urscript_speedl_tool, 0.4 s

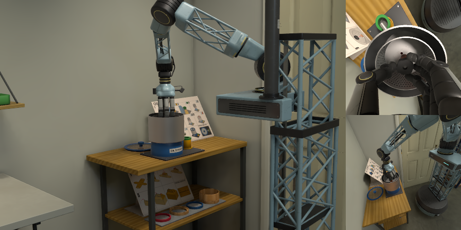R -44 363 2323, 0 100 1, 10 1 -99, 42, tips 0 -29 176, 30 16 175, 0 36 180, -30 16 176. Camera 569, 0 15 99, 100 2 0

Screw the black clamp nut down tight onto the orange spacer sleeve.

speedl(in_tool([0.002, 0.000, -0.010, 0.00, 0.00, -0.32]), a=5)
rq_move(167)
set_thumb([0.000, -0.023, -0.002])
set_index([0.000, 0.031, 0.001])
set_middle([0.000, 0.018, -0.002])
set_ring([0.000, 0.029, 0.003])
